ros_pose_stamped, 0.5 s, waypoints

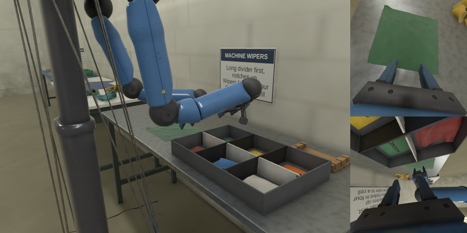R 471 -128 204, 20 77 -60, -97 22 -4, 48. L 474 181 69, 4 60 -80, 100 -2 3, 58. Base. Camera -255 -911 512, 49 82 -29, 85 -53 -5
right_pose: {position: {x: 0.4710, y: -0.1278, z: 0.2044}, orientation: {x: -0.566, y: 0.693, z: 0.263, w: 0.360}}
right_gripper: {position: 0.0480}
left_pose: {position: {x: 0.4739, y: 0.1814, z: 0.0687}, orientation: {x: -0.674, y: -0.668, z: -0.237, w: 0.210}}
left_gripper: {position: 0.0579}
base: {forward: 0.0000, left: 0.0000, turn_left: 0.000}

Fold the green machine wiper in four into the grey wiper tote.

right_pose: {position: {x: 0.4588, y: -0.1442, z: 0.2153}, orientation: {x: -0.512, y: 0.669, z: 0.327, w: 0.428}}
left_pose: {position: {x: 0.4688, y: 0.1974, z: 0.0202}, orientation: {x: -0.668, y: -0.653, z: -0.255, w: 0.250}}
base: {forward: 0.0001, left: -0.0002, turn_left: 0.000}
